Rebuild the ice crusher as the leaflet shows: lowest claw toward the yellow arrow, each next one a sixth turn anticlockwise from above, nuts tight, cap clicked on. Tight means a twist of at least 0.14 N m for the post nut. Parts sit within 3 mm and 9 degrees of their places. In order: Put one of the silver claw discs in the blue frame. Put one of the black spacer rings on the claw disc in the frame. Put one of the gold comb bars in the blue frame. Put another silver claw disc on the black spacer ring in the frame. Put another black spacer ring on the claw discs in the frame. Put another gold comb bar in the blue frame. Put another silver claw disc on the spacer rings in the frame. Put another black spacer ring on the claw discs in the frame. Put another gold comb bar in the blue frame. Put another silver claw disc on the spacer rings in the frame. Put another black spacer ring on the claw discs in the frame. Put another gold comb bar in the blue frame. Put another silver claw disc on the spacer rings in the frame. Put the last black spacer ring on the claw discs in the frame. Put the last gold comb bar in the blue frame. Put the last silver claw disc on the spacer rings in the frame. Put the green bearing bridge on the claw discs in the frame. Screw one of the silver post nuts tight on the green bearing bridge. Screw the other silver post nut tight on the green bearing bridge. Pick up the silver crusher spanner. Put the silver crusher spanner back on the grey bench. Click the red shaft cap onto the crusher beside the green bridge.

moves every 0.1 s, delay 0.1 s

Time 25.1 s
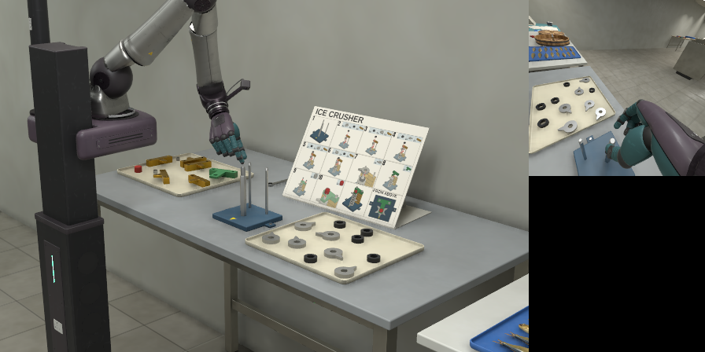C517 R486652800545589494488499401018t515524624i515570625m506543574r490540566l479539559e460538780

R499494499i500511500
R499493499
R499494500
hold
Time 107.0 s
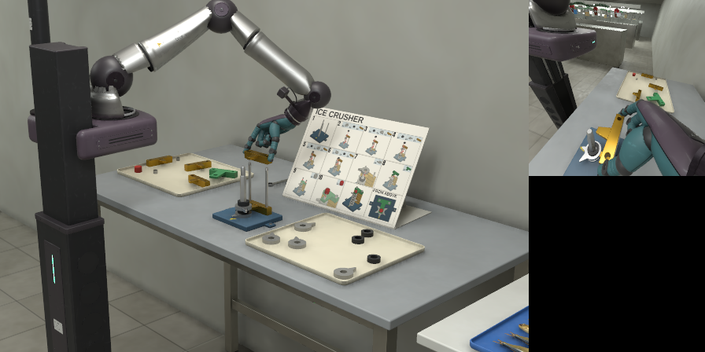C517 R498654810460585465433499574063t516495624i515602625m507545563r490543556l478542551e472560829

R499506500
R499505500
R499505500
R499505500t500534500
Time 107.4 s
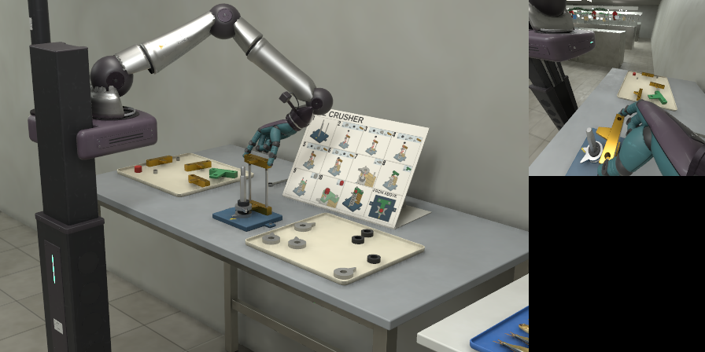C517 R498656810459584464433499575063t516495624i515602625m507545563r490543556l478542551e473562829

hold
hold
hold
R498515500
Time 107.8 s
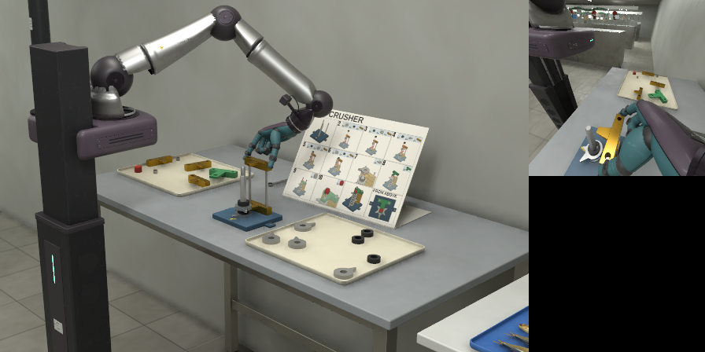C517 R498658810459584464433499575063t515495624i515602625m507545563r490543556l478542551e473563829

R499532500
R499546500
R497558499
R498553500t500534500e512537496
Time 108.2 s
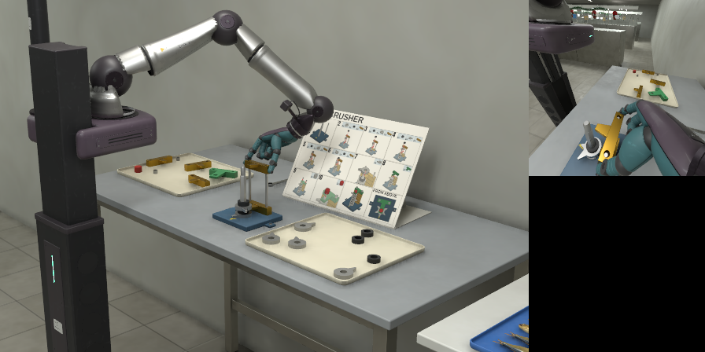C517 R498671810458584464433499575064t516495624i515602625m507545563r490543556l478542551e477572829

R498545500e510533495
R498534500e507525495
R498521501
R499509501
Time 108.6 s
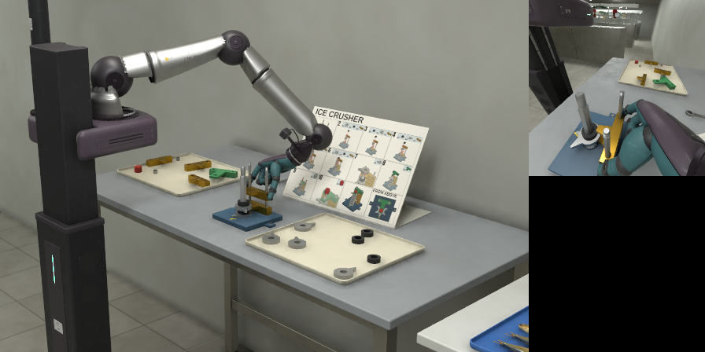C517 R498684810459584464433499575064t516495624i515602625m507545563r490543556l478542551e480582827

hold
hold
hold
hold
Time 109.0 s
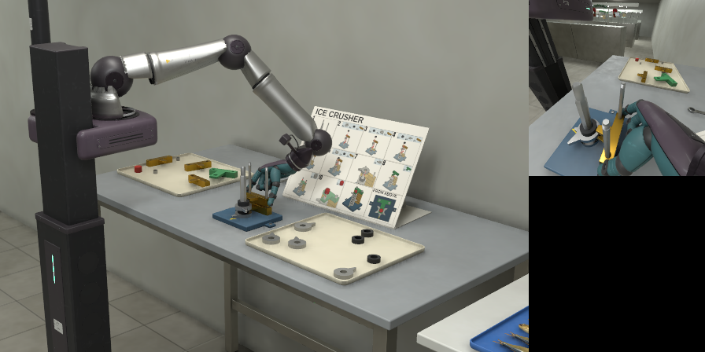C517 R498685810459584464433499575064t516495624i515602625m507545563r490543556l478542551e480583827

R498498500t501517502i501483504
Rt499500500i500499500
R498497500t500498500i500501500
R499495500t501497500i500503499
R499488500t501495499i500505498m500499503r500499502l500499501
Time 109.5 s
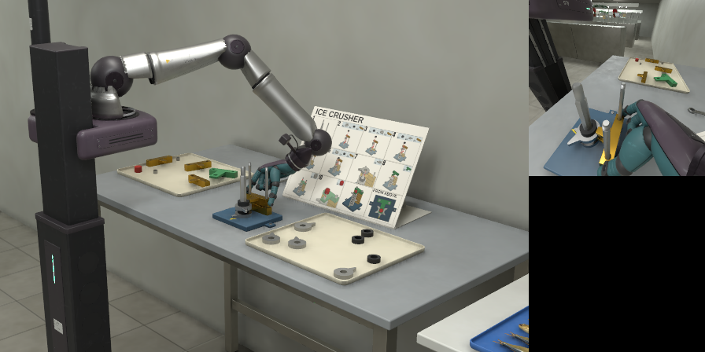C517 R497685810459584465433499575069t515490623i515603625m507545563r490543556l478542551e480582827

R499478500t500496499i500504499m500499506r500497503l501497503
R499461500i500501499r500498506l500498505
R499447500t499500500i500501500m500500506r500499504
R499435500m500500505l500500502
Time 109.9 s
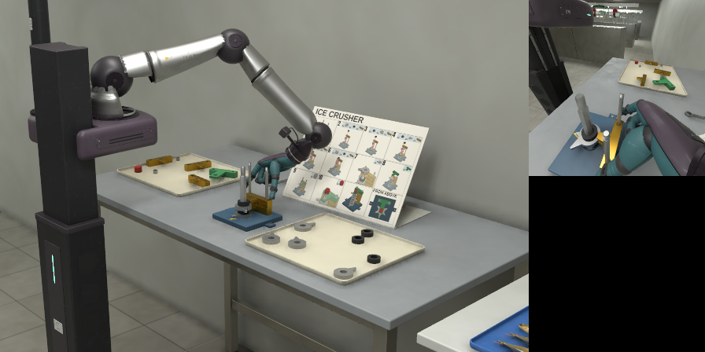C517 R498676810459584464433499574073t515487623i515606623m507544569r490540560l478539555e477573829

R499432499499500500500m500500505r500500502l500501503e483454501
R499439499
R498452499499500500500r500500502
R498471499r500500502l501500501
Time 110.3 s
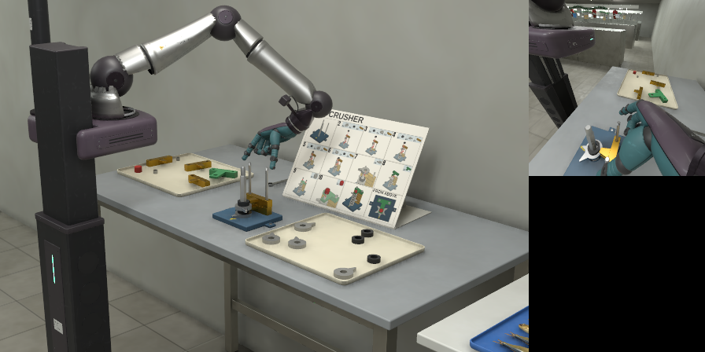C517 R498652810460584464433500574072t515488623i515606623m507544574r490540563l478540558e471559829

R499487500r500500502
Rr500500502
Rr500500502l500499501
hold
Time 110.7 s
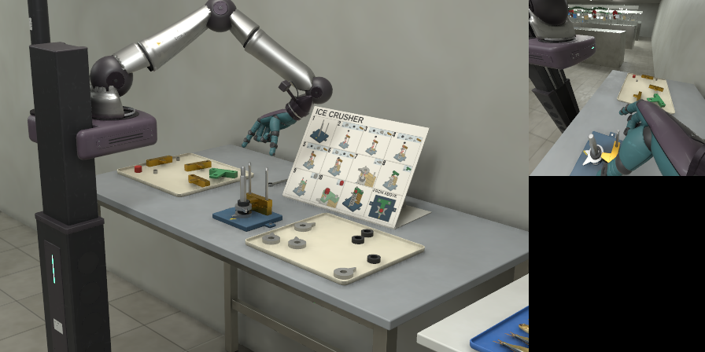C517 R498648810459584464433500574072t515488623i515606623m507544574r490540565l479540559e470557829

hold
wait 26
R506499493500504500500t500515502i500485502
R515501485501508499500t500517502i500483502
R527511473501516498500t500515501i500485501
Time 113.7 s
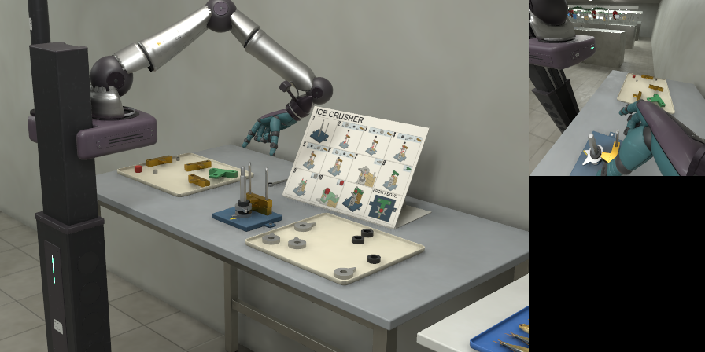C517 R499648809459584465435500576060t515495624i515598625m507544574r490540566l478539560e472558827

R536522464502523498500t500511500i500489500
R543531458501531497500t500504500i500495500
R545535454501536497500t500505500i500496500
R545536454501538496500t500508500i500494500m500500499r500500499e518548430
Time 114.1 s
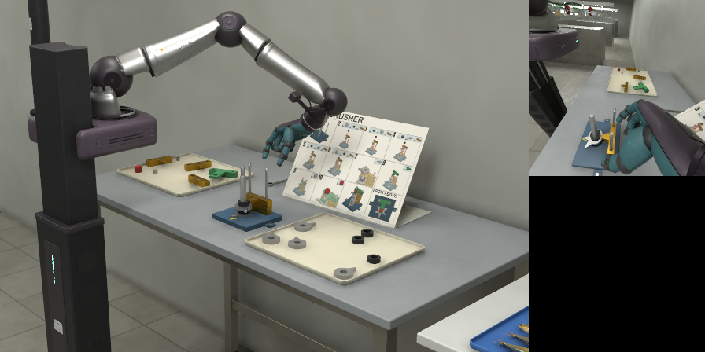C517 R512656798452585479460500592041t515508625i515585626m507544574r490540566l478539560e481572810

R543537455501538495500t500503500i500498500m499500500r499500500e511547430
R536544462501538495500t501508499i501490499m500500499r500500499l501500499
R527551471500536495500t500498500i500502500m500500501r500500501l501500500
R515551483500529496500
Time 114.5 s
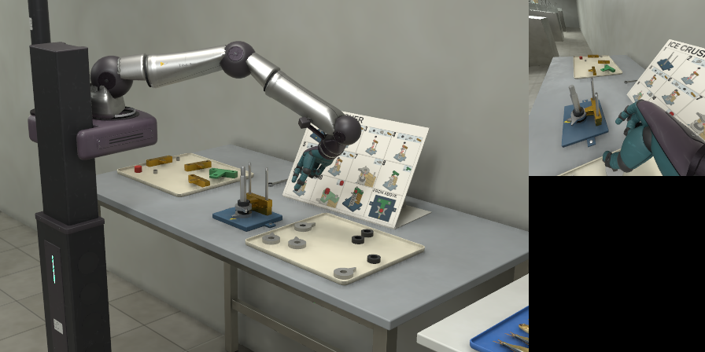C517 R526671783452587502505500600030t515515624i516577625m506544574r490540566l479539559e484588788

R506544492499521497500
R501528498
R499513500500505499500
hold
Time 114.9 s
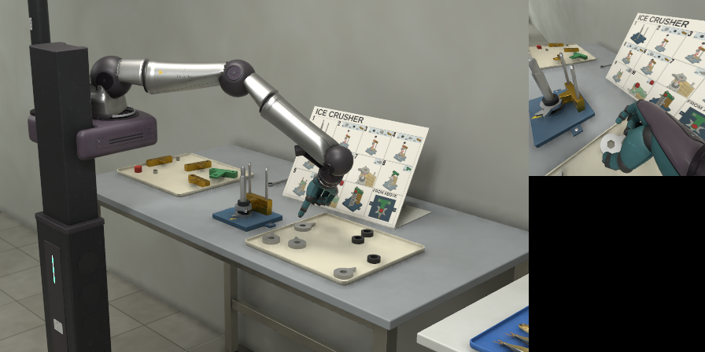C517 R529685781456589513528500596037t515511625i515583626m506544575r490540566l479539560e483594784

hold
hold
R498508501
R497517501
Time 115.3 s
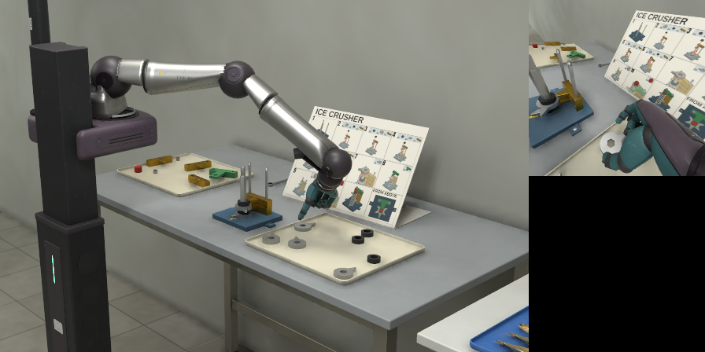C517 R530686781456589514529500596037t515511625i515583626m506544575r490540566l479539560e483595784

R497523500500501499500
R498522500
R498518500
R499512500
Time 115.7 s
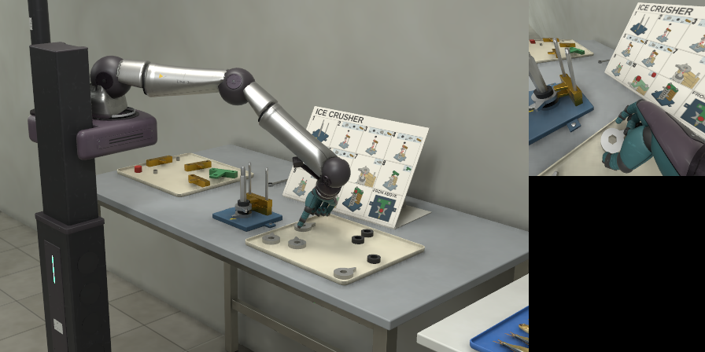C517 R529693781457589514530500595037t515511625i515583626m506544575r490540566l479539560e483601783

R499506500
hold
hold
R498501500501500500500
hold
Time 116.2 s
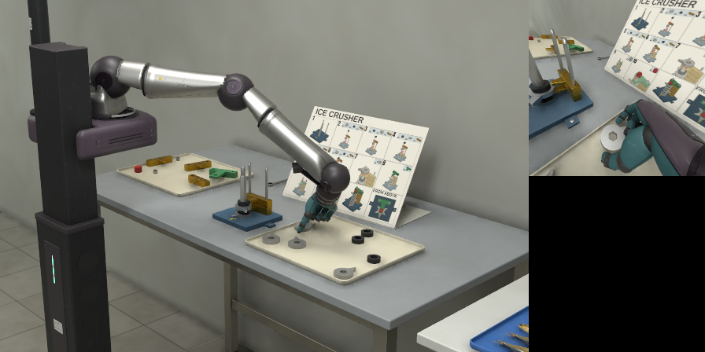C517 R529695781457589514530500595037t516511625i515583626m506544575r490540566l479539560e483603782

Rt498499500
Rt497499499
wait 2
Rt496500500
hold
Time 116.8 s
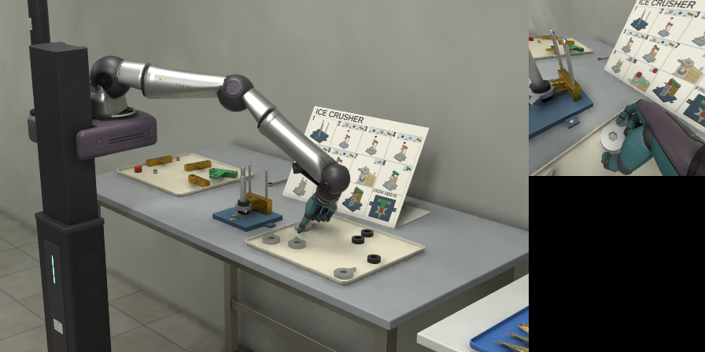C517 R529695781457589514530499595038t516510624i515583626m506544575r490540567l479539560e483603782

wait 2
Rt498507500i500493500
Rt499512500i500488500
Ri500488500
Rt499510500i499494500
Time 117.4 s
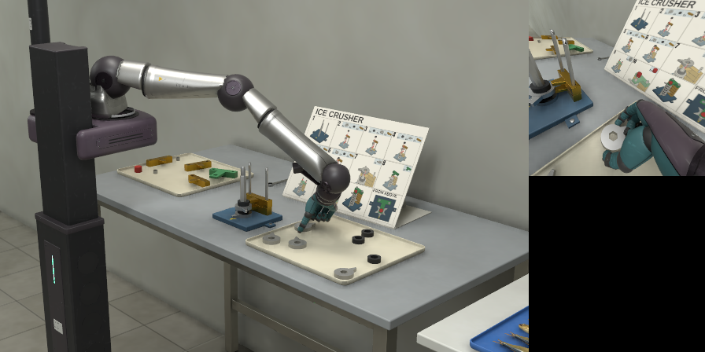C517 R529695781457589514530499595028t516516625i515575626m506544575r490540567l479539560e483603782

Rt499502500i500496499m500500499r500500499
Rt500508499i501490498m500500497r500500497l500500498
Rt500514497i502484496l500500497
Rm500500497r500500497
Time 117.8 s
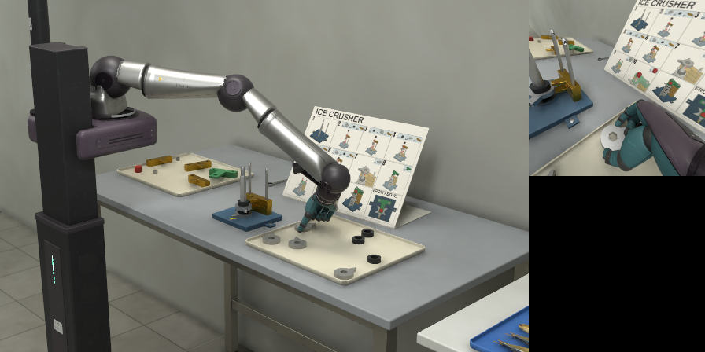C517 R530695781457589514530499595027t516516624i515573625m506544572r490540564l479539557e483603782

Rt499517497i502483496m500500497r500500497l501501497
Ri502484497m500500497r500500497
Rm500500497r500500497l501501498
Rm500500497r500500497l500500498
hold
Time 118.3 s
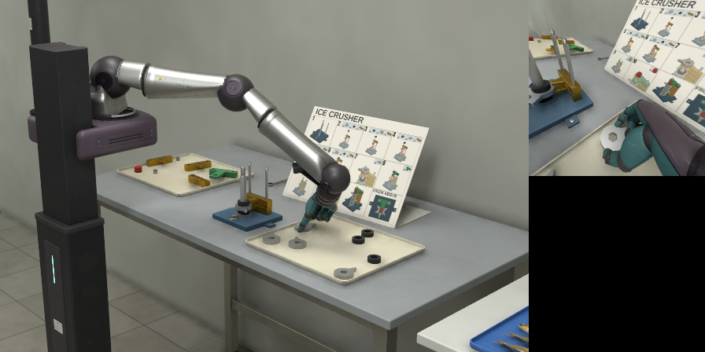C517 R529695781457589514530499595027t516516624i515572625m506544567r490540560l479540554e483603782

Rm500500497r500501497l500500498
R497498501
R497490501m500500497l500501498
R495479502500501500500
R488464505500505500500t501517497m500501498r499501499l500501499
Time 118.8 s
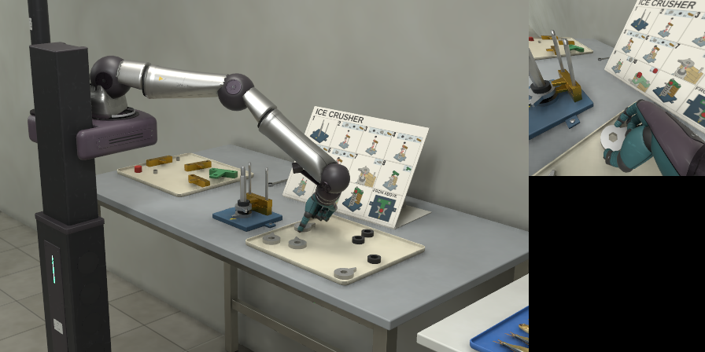C517 R529693781457589514530499595027t514517624i515573625m506544564r490541557l479541551e483600783

R478454509500510500500e500432517
R466451513500517500500e492417519
R458452516500522500500t502517497r500502499l500501500
R452453518500528500500
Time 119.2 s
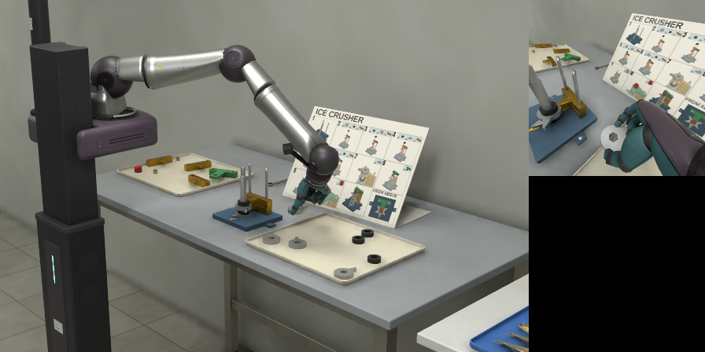C517 R522679784460589520543499590027t514517624i515573625m506545563r490542556l478541551e481573790

R449452519500532501500
R447452519500533501500
R446452520500533501500
R447453520500531501500
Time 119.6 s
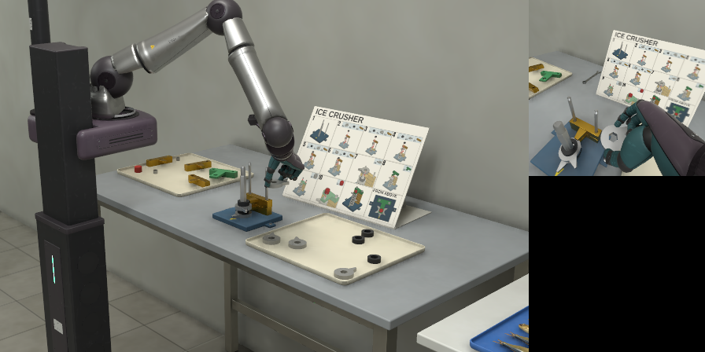C517 R505662792470589534574499567027t515517624i515573625m506545563r490543556l478542551e468545797

R449457520501528501500
R459478515501520501500
R472501511501512501500
R487512505500505501500
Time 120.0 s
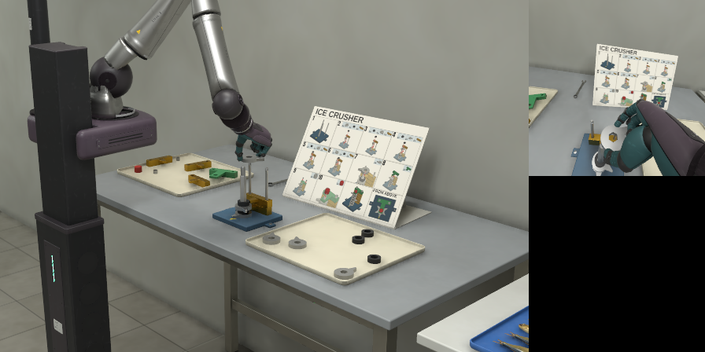C517 R489650798482589542591499541027t515517624i515573625m506545563r490543556l478542551e455530801

hold
Rt503517497
R498500500
hold
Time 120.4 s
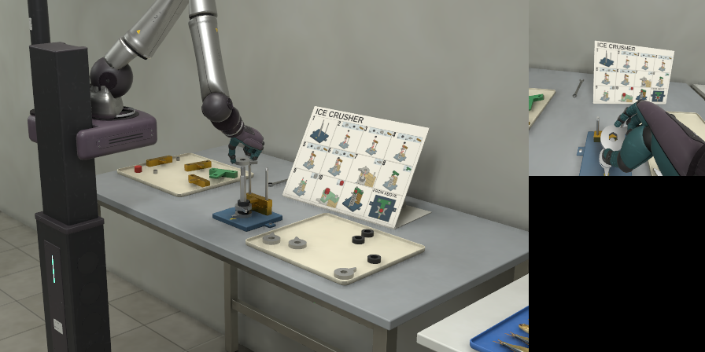C517 R487653799483589542592500538027t516517624i515573625m506545563r490543556l478542551e456531801

hold
R500502500
R500505500
R500508501499501500500
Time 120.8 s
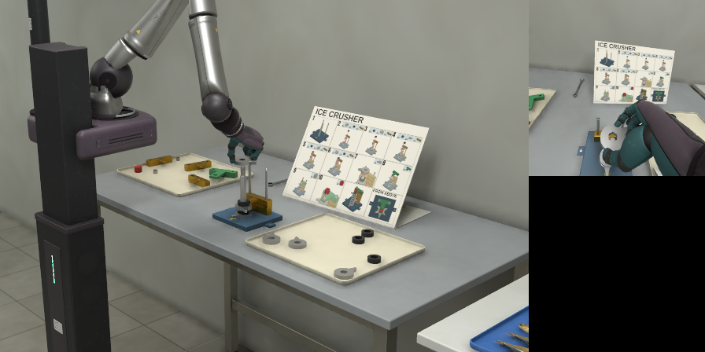C517 R487653799483589542592500538027t517517624i515573625m506545563r490543556l478542551e457531801

R499509500
R499511500
R499514500500500500500
R499515500
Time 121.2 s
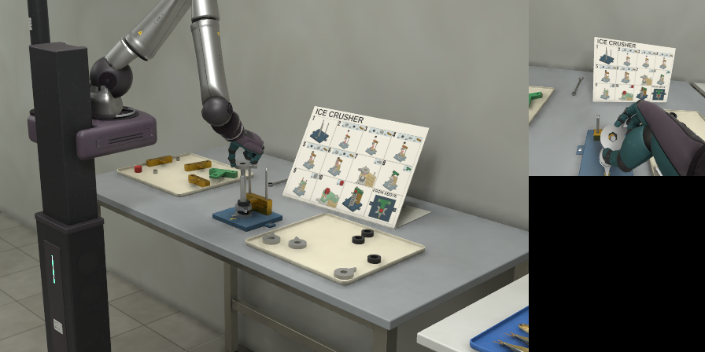C517 R487657800483589541593500537027t517517624i515573625m506545563r490543556l478542551e460534800

R499515499
R499514499
R499512500
R499507500
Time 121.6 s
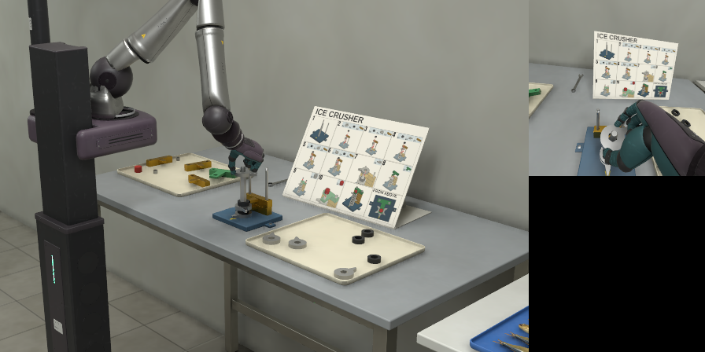C517 R487663799483589542593501538027t517517624i515573625m506545563r490543556l478542551e464539799

R498503500
hold
hold
hold
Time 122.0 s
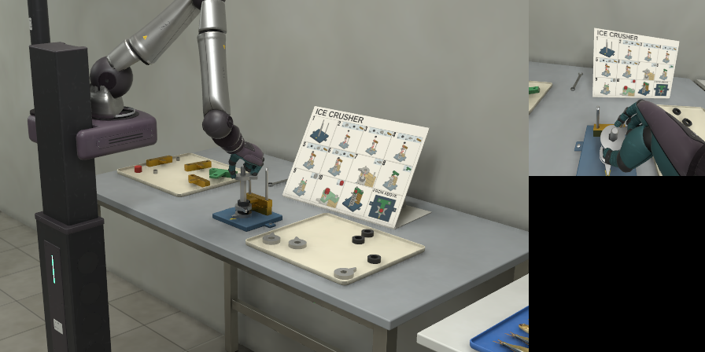C517 R487664799483589542593501538027t516517624i515573626m506545563r490543556l478542551e464540799

hold
R499514500
R499528500
R499539500
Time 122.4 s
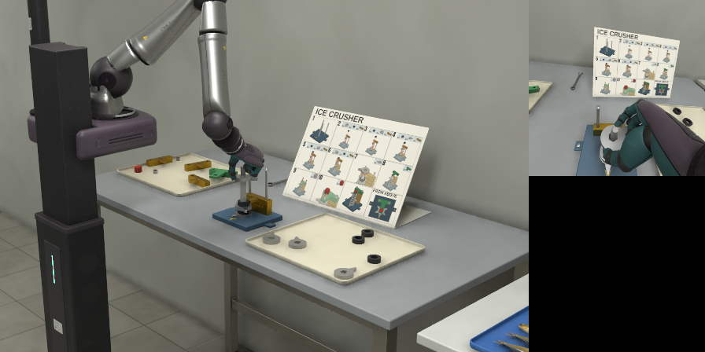C517 R487670799482589542593501538027t516517624i515573626m506545563r490543556l478542551e467543798

R499539500
R498531500
R498520500
R498509500
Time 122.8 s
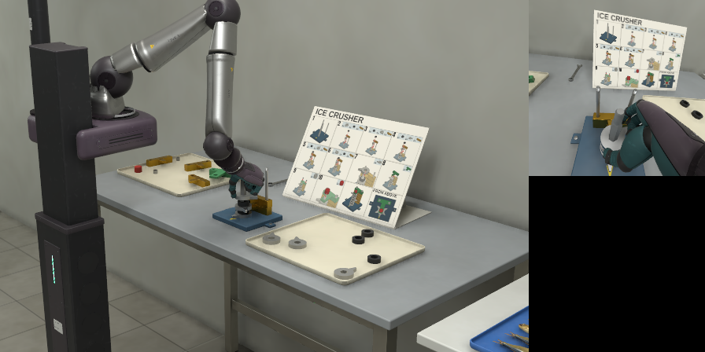C517 R487681799482589542593501538027t516517624i515573626m506545563r490543556l478542551e474554795

hold
Rt500517497
hold
hold
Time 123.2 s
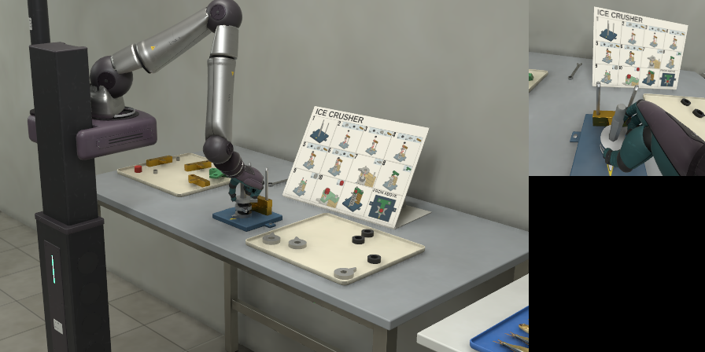C517 R487681799483589542593500538027t515517624i515573626m506545563r490543556l478542551e474555795

Rt501508499i501492499
R499499500t501500500i500499500
R499498500t501498500i500502500
R499496500t500496500i500504500
R499489500t500493500i500509500m500499503r500499502l500499501
R500478498m500499507r500500504l501498505
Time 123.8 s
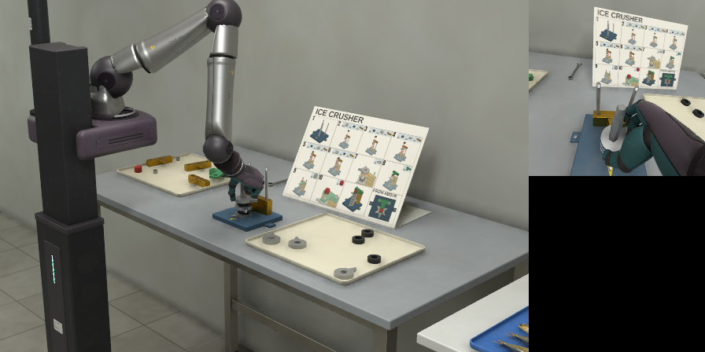C517 R487680799483589542593501538032t516514624i515577626m506545563r490543556l478542551e474553795

R503462492500502500500t500498500m500498507r500499504l500499503
R508452486500504500500m500499507r500497504l501498505
R526462477500506500500m500500505r500497504l500499504
R543482470500507500500r500499504
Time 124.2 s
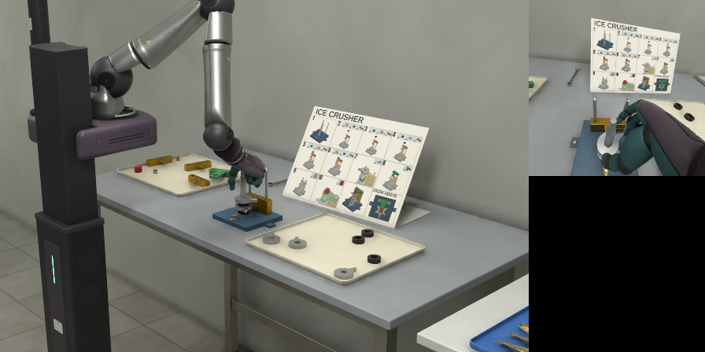C517 R490667796484589542594500535038t516510624i515583626m506543571r490541561l478540556e466542796

R558503465501507500500r500501503
R563514465501508500500i500499499m500500501r500500502l501500501
R564519466500508500500r500500502l501500501
R563520467500509499500
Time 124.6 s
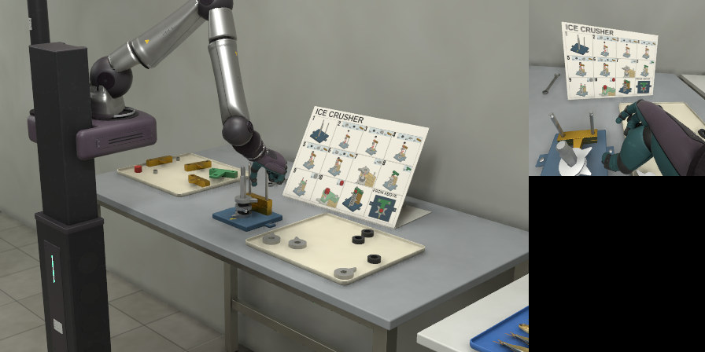C517 R510668785487589544596501526037t516510624i515583625m506543574r490540565l479539559e472550792

R563520466500509499500
R563520466500509499500
R564520466499509499500
R564520467499509499500
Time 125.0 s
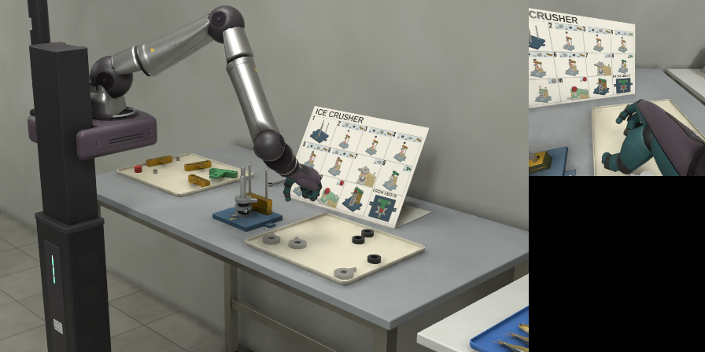C517 R533675772492589545599501516037t516510624i515582625m506543574r490540566l479539559e478565786

R563520467500508499500
R560519468500507499500
R551517472500506499500
R541513478
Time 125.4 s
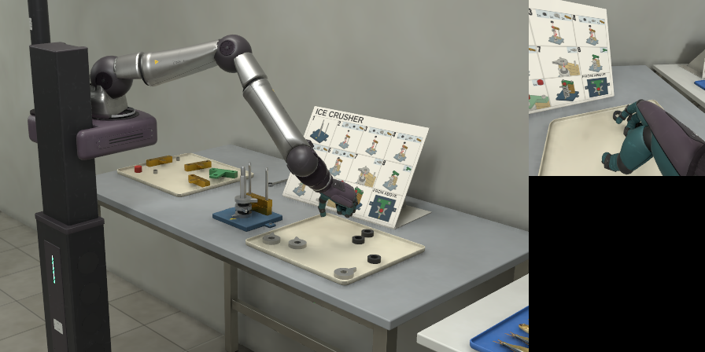C517 R555682761495589546600501508037t516510624i515582625m506543574r490540566l479539559e481585779

R524508487
hold
R502500499499501499500
R499499500
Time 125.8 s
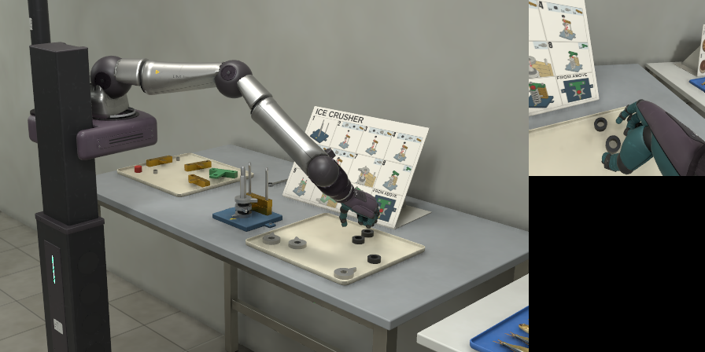C517 R564685756497589546600501505037t516510624i515582625m506543574r490540566l479539559e481593776

hold
R498501500
R499508499
R500517498
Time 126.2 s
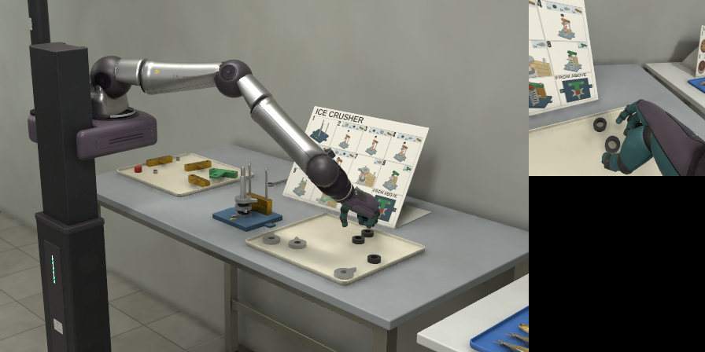C517 R564685756498589545600500505037t516510624i515582625m506543574r490540566l479539559e481593776

R500522498
R500522498
R499517499
R499512500
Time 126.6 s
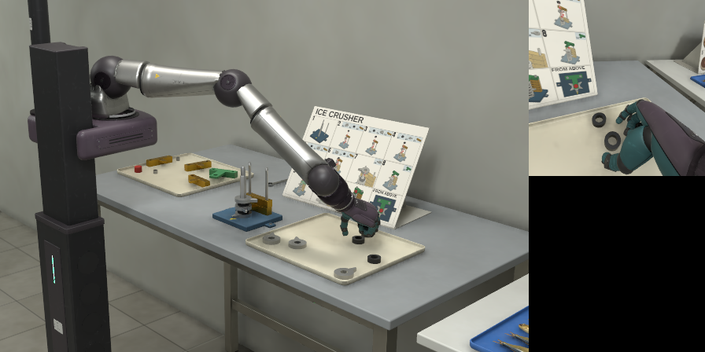C517 R565694755497589545600500505037t516510624i515582625m506543574r490540566l479539559e480601774

hold
hold
Rt499501500
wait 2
Rt499512500i500488500
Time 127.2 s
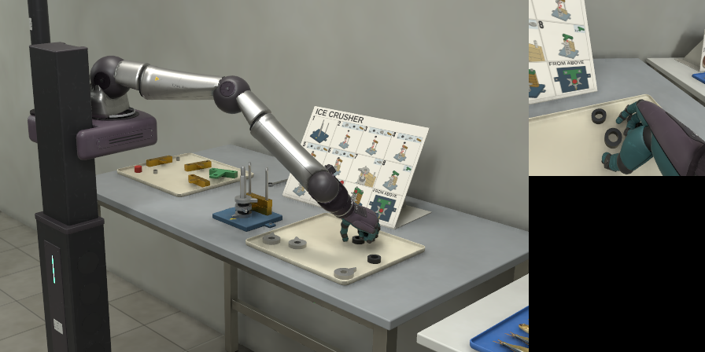C517 R565695755498589545600500505037t516511624i515582625m506543574r490540566l479539559e480602773

hold
Rt499511500i500488500
Rt499510500i500489500
Rt499509500i500494501
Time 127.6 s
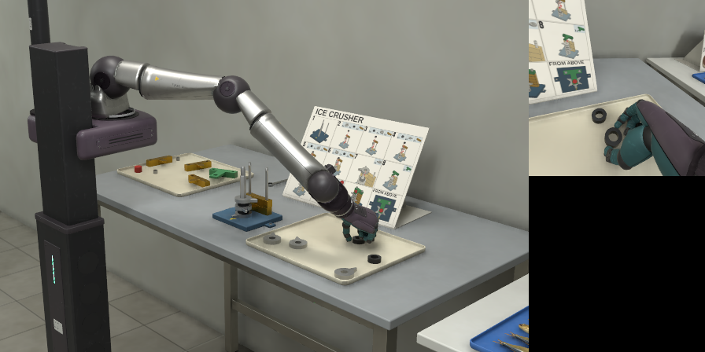C517 R565695755497589545600501505018t516522625i515567625m506543574r490540566l479539559e480602773

Rt499509500i500496500
Rt500503499i501496499
Rt500508497i501489496m500500497r500500497l500500498
Rt500513496i502484495
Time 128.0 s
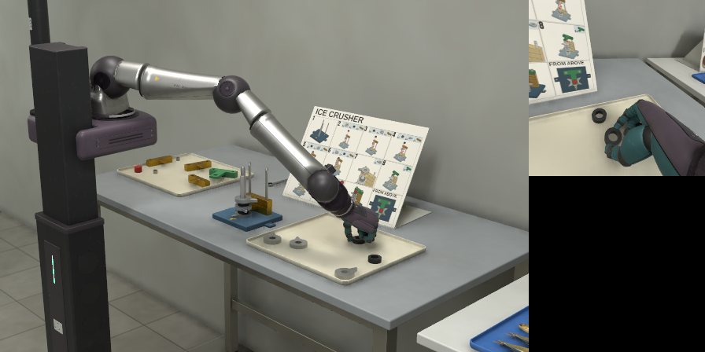C517 R565695755498589545600500505016t516523625i515567625m507543574r490540565l479539559e480602773

Rm500500497r500500497l501500497
Rt500517496i502485496m500500497r500500497
Rm500500497l501501498
Rt501516496m500500497r500500497l500500498
hold
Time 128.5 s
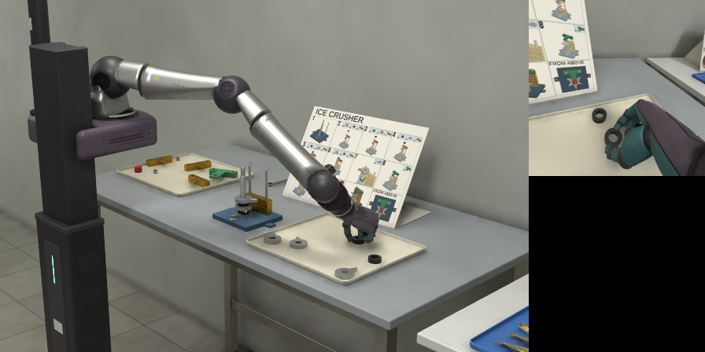C517 R565695755498589545600500505016t516524624i515565625m507543568r490540561l479540555e480602773

Rm500500497r500500497l500500498
hold
R496496502m500500497r500501498l500501498
R491488504
R481478510500499500500t500513497i502487496m500501498r499501498l500501498
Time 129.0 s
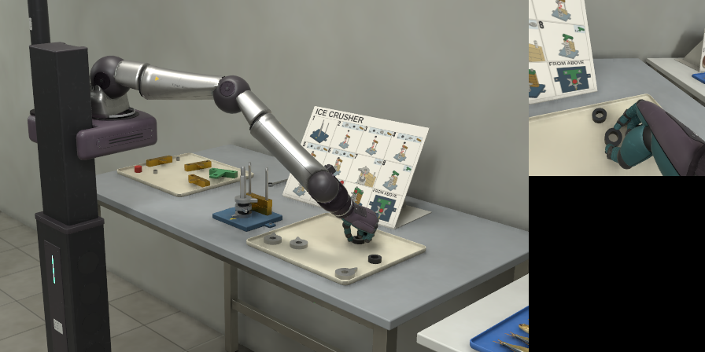C517 R564695756498589545600500505015t516524624i515566625m507543565r490541558l479540553e481600774

R468471518500498500500t500508499i501492498m500501498
R455468525500497500500t500506499i501493498m500501499r500501499l500501499
R447467530501495500500t501508499i501492498r500502500e494434521
R442466532501494500500t502511498i502490498r500502500
